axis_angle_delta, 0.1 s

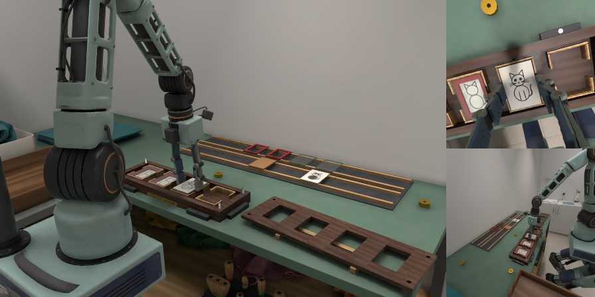R 393 100 50, 8 0 -100, 0 -100 0, 55. Base. Camera -336 -601 512, 73 58 -35, 61 -79 -3

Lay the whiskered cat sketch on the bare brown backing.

position: 0.0 0.0 -0.5; rotation: 0.27 -0.95 0.12 0.1; gripper: 4.7
